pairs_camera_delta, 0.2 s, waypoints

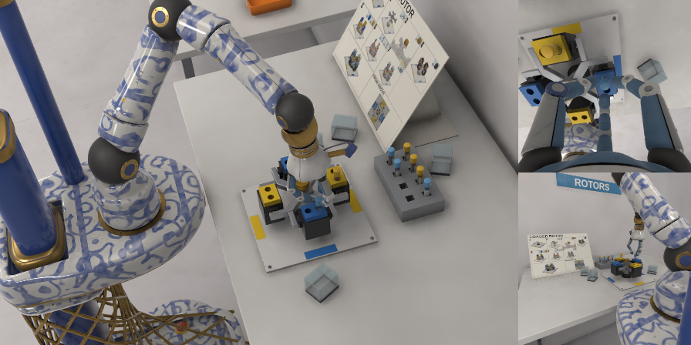R 126 49 1726, 23 66 72, -41 73 -54, 25, tips 0 -21 146, 18 10 146, -18 10 146. Base. Camera 2358, -11 -68 -73

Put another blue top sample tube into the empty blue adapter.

position x=-1 y=-16 z=-15 rotation rx=+0.0 ry=+0.0 rz=+0.1 grip=+1 thumb thumb_x=+0 thumb_y=+0 thumb_z=+0 index index_x=+0 index_y=+0 index_z=+0 middle middle_x=+0 middle_y=+0 middle_z=+0
